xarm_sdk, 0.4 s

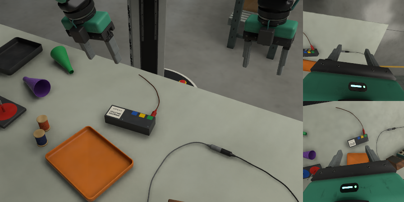R 630 -252 223, -3 28 -96, 64 74 20, 75. L 722 142 201, 12 2 -99, 66 75 9, 75. Camera 1297 -265 683, -71 15 -69, 20 98 0
right.set_servo_cartesian([630.3, -252.5, 223.1, 168.5, -11.7, 141.3])
right.set_gripper_position(579)
left.set_servo_cartesian([721.9, 142.4, 201.1, 174.6, 4.3, 138.1])
left.set_gripper_position(577)

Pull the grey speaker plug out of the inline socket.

right.set_servo_cartesian([662.9, -197.8, 195.4, 165.5, -18.5, 125.0])
right.set_gripper_position(501)
left.set_servo_cartesian([746.2, 120.3, 200.4, 171.6, 5.1, 119.8])
left.set_gripper_position(500)
